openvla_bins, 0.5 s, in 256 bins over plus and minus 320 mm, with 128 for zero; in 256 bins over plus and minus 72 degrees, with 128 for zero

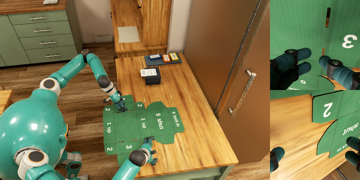R 98 316 1072, 38 11 92, -21 -96 20, 89, tips 0 -54 145, 12 53 146, -12 53 146. L -68 114 1292, 48 68 56, -10 -59 80, 10, tips 0 14 146, 12 -14 147, -12 -13 147. Base. Camera 1898, -3 -71 -71

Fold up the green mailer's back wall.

135 121 128 172 103 135 182 128 128 128 128 128 128 128 128 128 104 156 104 104 124 147 22 128 128 128 128 128 128 128 128 128 128 128 128
